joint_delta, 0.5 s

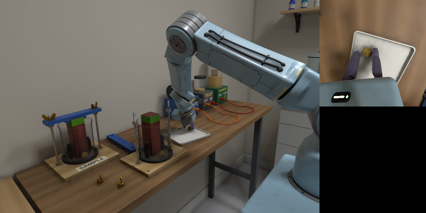R joints -16 58 -40 103 13 21 -128, 588 -182 28, 9 -47 -88, -98 -20 0, 30. Torso joints 585. Base. Camera 32 588 406, 67 -68 -28, -72 -69 -4

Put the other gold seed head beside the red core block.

R505506503493501499502488 B500500500
